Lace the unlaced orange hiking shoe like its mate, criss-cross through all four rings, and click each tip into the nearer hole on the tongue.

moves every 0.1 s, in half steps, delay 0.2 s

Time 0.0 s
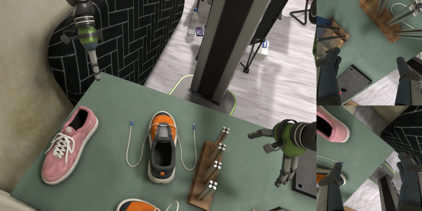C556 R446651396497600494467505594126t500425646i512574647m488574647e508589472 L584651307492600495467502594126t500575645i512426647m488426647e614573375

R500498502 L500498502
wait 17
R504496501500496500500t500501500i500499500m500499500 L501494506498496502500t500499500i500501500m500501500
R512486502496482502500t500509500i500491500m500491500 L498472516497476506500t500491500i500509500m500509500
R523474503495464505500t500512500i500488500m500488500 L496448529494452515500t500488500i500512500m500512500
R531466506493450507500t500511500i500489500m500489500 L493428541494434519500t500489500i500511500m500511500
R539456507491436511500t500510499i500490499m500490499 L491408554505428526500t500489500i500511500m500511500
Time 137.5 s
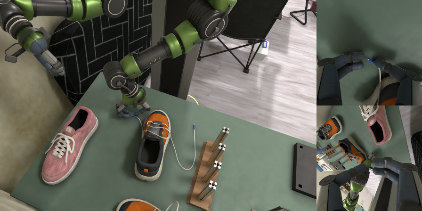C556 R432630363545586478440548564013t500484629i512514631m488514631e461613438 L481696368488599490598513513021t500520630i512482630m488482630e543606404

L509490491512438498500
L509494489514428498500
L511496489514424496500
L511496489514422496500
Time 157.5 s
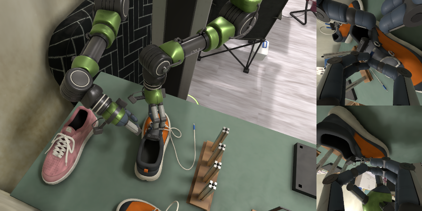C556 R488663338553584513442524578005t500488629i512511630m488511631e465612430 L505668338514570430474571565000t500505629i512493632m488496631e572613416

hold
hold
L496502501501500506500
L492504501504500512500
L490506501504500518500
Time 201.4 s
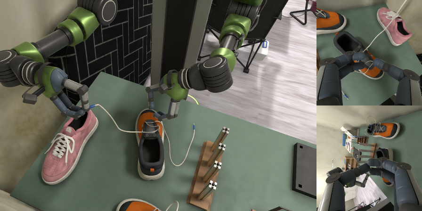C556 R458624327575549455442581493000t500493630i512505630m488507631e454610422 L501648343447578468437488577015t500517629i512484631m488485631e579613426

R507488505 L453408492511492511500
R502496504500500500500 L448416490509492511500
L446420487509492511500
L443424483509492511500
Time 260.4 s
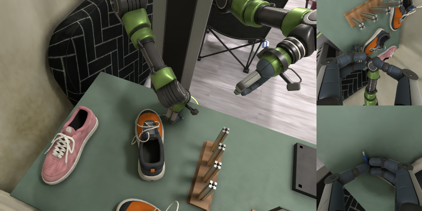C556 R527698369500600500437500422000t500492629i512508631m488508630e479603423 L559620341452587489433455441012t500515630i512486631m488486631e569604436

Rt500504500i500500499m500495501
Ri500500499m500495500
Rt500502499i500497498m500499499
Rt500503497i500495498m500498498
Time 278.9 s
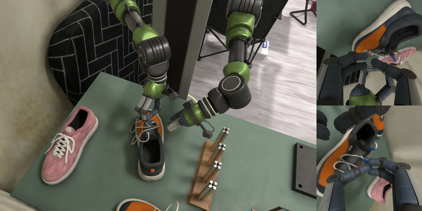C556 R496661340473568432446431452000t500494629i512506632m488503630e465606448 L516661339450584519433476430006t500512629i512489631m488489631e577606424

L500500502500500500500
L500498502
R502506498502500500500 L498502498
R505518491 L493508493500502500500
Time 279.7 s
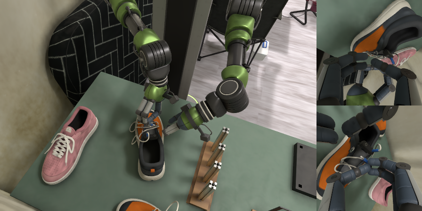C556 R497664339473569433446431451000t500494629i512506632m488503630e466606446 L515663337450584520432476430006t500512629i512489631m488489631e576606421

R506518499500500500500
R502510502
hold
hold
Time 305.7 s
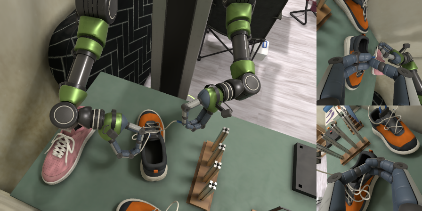C556 R491661314567559455429534438000t500495629i512501631m488503632e459597404 L525650332431549447440420505000t500506629i512496631m488494631e576603440

R512474502436452538500
R512474502437452540500
R512474502437454542500
R512474502435454543500
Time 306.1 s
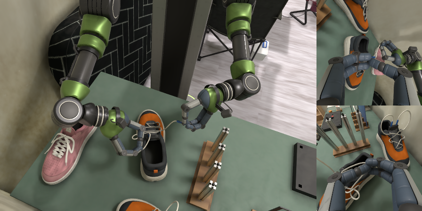C556 R493657314567557453445496417000t500495629i512501631m488503632e460598406 L525650332431549447440420505000t500506629i512496631m488494631e576603440

R512474502435454543500
R512474502437454542500
R512474502437454544500
R512474502437456544500
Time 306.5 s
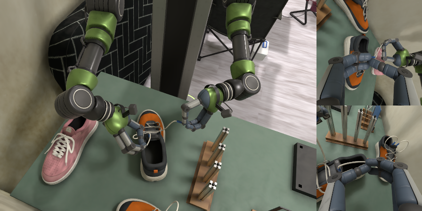C556 R495653314566555449475453416000t500495629i512501631m488503632e463600411 L525650332431549447440420505000t500506629i512496631m488494631e576603440

R512476502439458544500
R506482503458472532500
hold
R500496502493496505500
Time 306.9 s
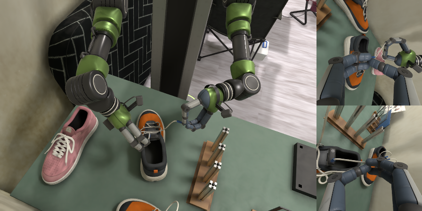C556 R497649314566553447511423437000t500495629i512501631m488503632e466602418 L525650332431549447440420505000t500506629i512496631m488494631e576603440

hold
hold
hold
hold
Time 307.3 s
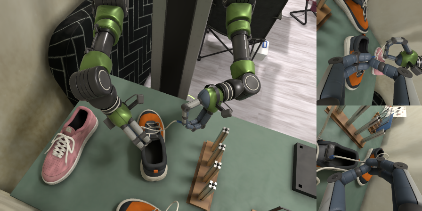C556 R497649314565553446517420442000t500495629i512501631m488503632e467603420 L525650332431549447440420505000t500506629i512496631m488494631e576603440

hold
hold
hold
hold
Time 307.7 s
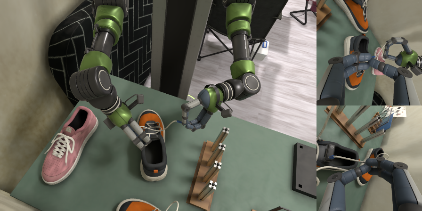C556 R497649314565553446517420442000t500495629i512501631m488503632e467603420 L525650332431549447440420505000t500506629i512496631m488494631e576603440

hold
R506494501489484509500
R512490500478470517500
R516488502469458522500
R516488502467454522500
R516488502465454523500
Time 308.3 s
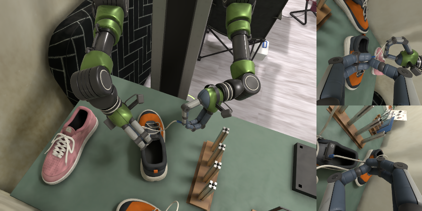C556 R498648314567553448524418447000t500495629i512501631m488503632e467603420 L525650332431549447440420505000t500506629i512496631m488494631e576603440

R516486502466456520500
R512490502476470515500
hold
hold
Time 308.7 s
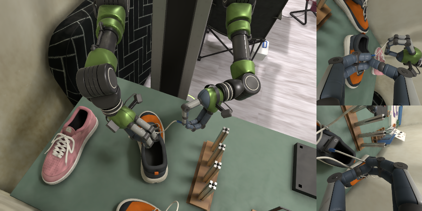C556 R501646314573553457546415474000t500495629i512501631m488503632e468603420 L525650332431549447440420505000t500506629i512496631m488494631e576603440

hold
hold
L500498502
L502490500500502502500
L506482499
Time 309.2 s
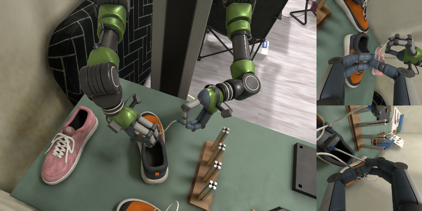C556 R502646314574553458550416482000t500495629i512501631m488503632e468603421 L525650332431549447440420505000t500506629i512496631m488494631e576603440

L508476497501504504500
L508472497501504504500
L508472497501506504500
L508472497501506504500
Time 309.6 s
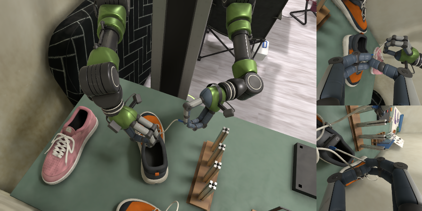C556 R502646314574553458550416481000t500495629i512501631m488503632e468603421 L526648331429548448441419505000t500506629i512496631m488494631e575603440

L507472495501506504500
L506474497501504504500
L508472497501504504500
L508474497501504504500
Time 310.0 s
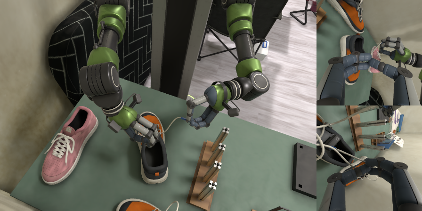C556 R502646314574553458550416481000t500495629i512501631m488503632e468603421 L527643330427547451443418507000t500506629i512496631m488494631e574604438

L506480497
L502490500500502502500
hold
hold
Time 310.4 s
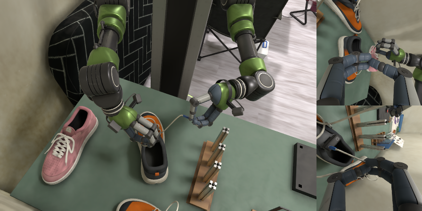C556 R502646314574553458550416481000t500495629i512501631m488503632e468603421 L528639330425545452445417508000t500506629i512496631m488494631e574604437

hold
hold
hold
hold
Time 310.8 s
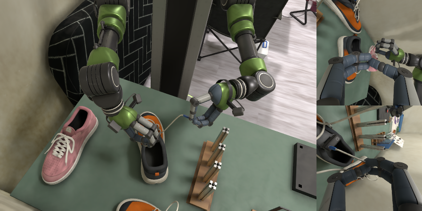C556 R502646314574553458550416481000t500495629i512501631m488503632e468603421 L528639329424545453445417508000t500506629i512496631m488494631e574604437

hold
hold
hold
hold
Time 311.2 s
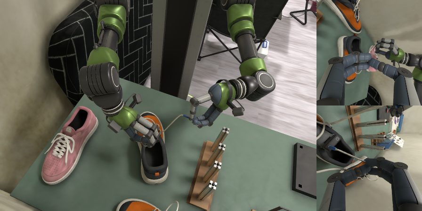C556 R502646314574553458550416481000t500495629i512501631m488503632e468603421 L528639329424545453445417508000t500506629i512496631m488494631e574604437

hold
hold
hold
hold
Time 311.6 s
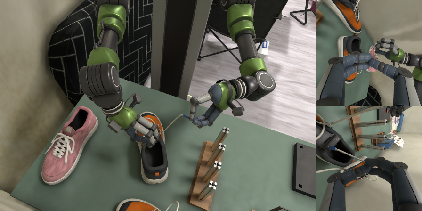C556 R502646314574553458550416481000t500495629i512501631m488503632e468603421 L528639329424545453445417508000t500506629i512496631m488494631e574604437

hold
hold
hold
hold
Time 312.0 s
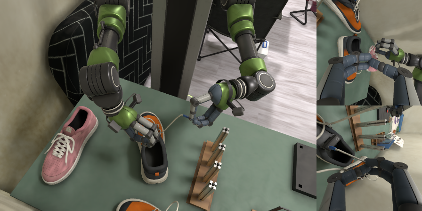C556 R502646314574553458550416481000t500495629i512501631m488503632e468603421 L528639329424545453445417508000t500506629i512496631m488494631e574604437

hold
hold
hold
R496502502519516492500 L500490500500502500500
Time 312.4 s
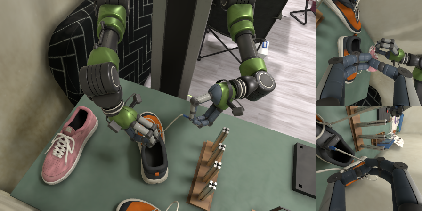C556 R502646314574553458550416481000t500495629i512501631m488503632e468603421 L528639329424545453445417508000t500506629i512496631m488494631e574604437

R495504505540532481500 L502482500500504500500
R493506507553546473500 L502476498500506500500
R493508509559550470500 L502476498500506500500
R493510509559552470500 L502474498500506500500
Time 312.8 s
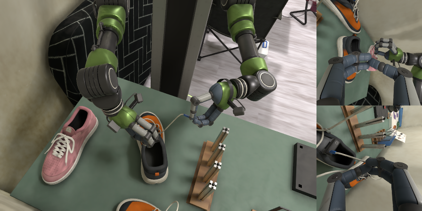C556 R501646315573554457542416465000t500495629i512501631m488503632e468603419 L528637329424545454445417509000t500506629i512496631m488494631e574604437

R493508509559552470500 L502474500500506500500
R491510509556552469500 L502474500498506500500
R493508509556552469500 L502474500500506500500
R493508507556552467500 L502474498500506500500
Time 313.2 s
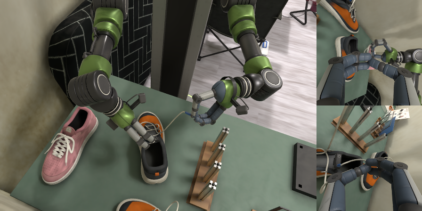C556 R500648316569557454511430430000t500495629i512501631m488503632e467602416 L529633329422545456446417510000t500506629i512496631m488494631e574604435

R493508507554552467500 L502474498500506500500
R491510509554554465500 L502474498500506500500
R493508509550552467500 L502476498500506500500
R495506507535538477500 L502482500
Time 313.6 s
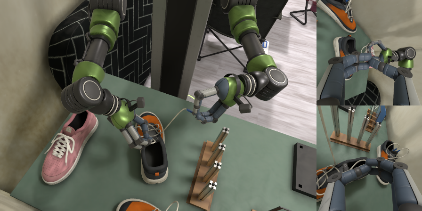C556 R499650316565559452474458413000t500495629i512501631m488503632e465601414 L529629328421545459446417512000t500506629i512496631m488494631e574605434

hold
R498500502505506495500
hold
hold
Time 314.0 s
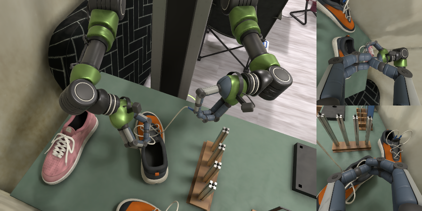C556 R498651317563560451452479415000t500495629i512501631m488503632e464601415 L529626328420545461446417514000t500506629i512496631m488494631e574605432

R500498502
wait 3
Rt500505496i500497497m500495496
Rt500496499i500506499m500504498
Rt500487500i500514500m500513499
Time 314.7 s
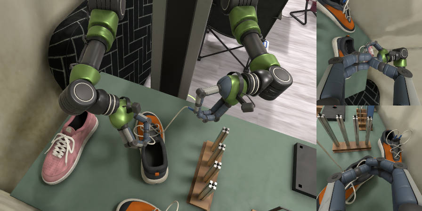C556 R498651317563560451452480414000t500495629i512501631m488503632e464601415 L529626328420545461446417514000t500506629i512496631m488494631e574605432

Rt500485501i500515500m500514499
Ri500513501m500514500
Rm500508500
Rm500504500
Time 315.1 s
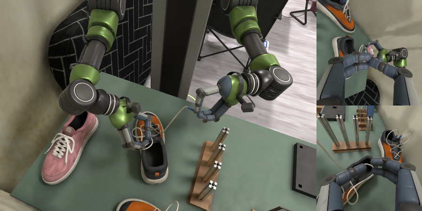C556 R498651317563560451452480414013t500483629i512513630m488514631e464601415 L529626328420545461446417514000t500506629i512496631m488494631e574605432

hold
Ri500501500
hold
hold
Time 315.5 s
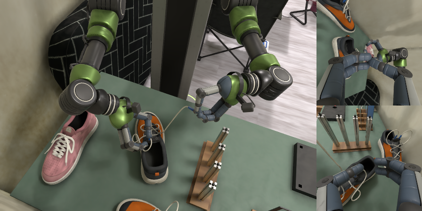C556 R498651317563560451452480414022t500480630i512518631m488519631e464601415 L529626328420545461446417514000t500506629i512496631m488494631e574605432

hold
R497496504
R491490509
R482482516
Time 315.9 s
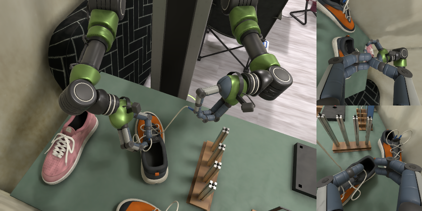C556 R498651317563560451452480414022t500480630i512519631m488519631e464601415 L529626328420545461446417514000t500506629i512496631m488494631e574605432

R476476521
R473470524
R471468526
R476474521
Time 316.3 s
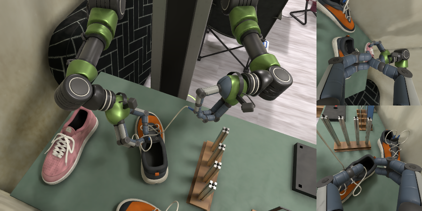C556 R495648319563560451452479414022t500480630i512519631m488519631e464602417 L529626328420545461446417514000t500506629i512496631m488494631e574605432

hold
hold
hold
R500498502
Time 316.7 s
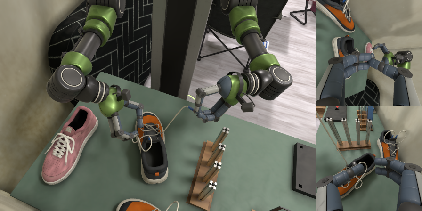C556 R491644322563560451452480414022t500480630i512519631m488519631e463603420 L529626328420545461446417514000t500506629i512496631m488494630e574605432

Li500501499m500502499
hold
hold
R500498502
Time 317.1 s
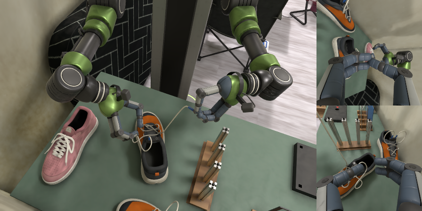C556 R491644322563560451452480414022t500480630i512519631m488519631e463603420 L529626328420545461446417514000t500506629i512496630m488494630e574605432

hold
hold
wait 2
R517474508509508495500t500503500i500497500m500498500
R534448516521516491500t500502499i500499499m500499499
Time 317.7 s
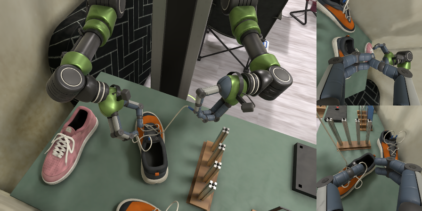C556 R491644322563560451452480414022t500480630i512519631m488519631e463603420 L529626328420545461446417514000t500506629i512496630m488495630e574605432

R547430522528520486500t500504498i500497499m500497499
R553428523532520486500t500501500i500499500m500499500
R555436523536518485500t500503498i500497499m500498499
R557446523538514485500t500500501i500500501m500500501
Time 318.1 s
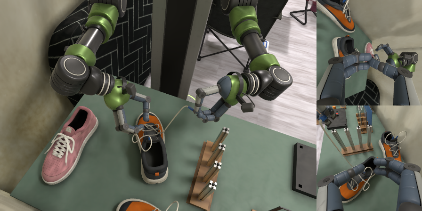C556 R497636324562562452444492417018t500483629i512517630m488517630e464603422 L529626328420545461446417514000t500506629i512496630m488495630e574605432

R557456523541510487500t500503499i500498499m500498499
R558464525541508489500t500500501i500500501m500500501
R560470525539510491500t500503499i500497499m500498499
R562474526539514491500t500499501i500500501m500499501
